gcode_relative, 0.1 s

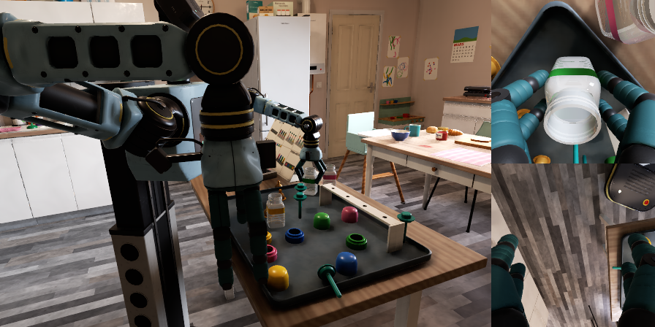R 292 -449 293, 0 0 -100, -34 94 0, 112, tips 19 -66 131, 19 66 131, -19 66 131, -19 -66 131. L 405 393 71, 0 1 -100, 96 -30 -1, 48, tips 19 31 131, 19 -33 131, -19 -32 131, -19 32 131. Base. Camera 374 -766 492, -19 94 -29, 98 18 -5

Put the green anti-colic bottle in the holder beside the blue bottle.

T2 G91 G1 X-0.4 Y0.4 Z6.1 A0.0 B0.0 C0.0 S32.8
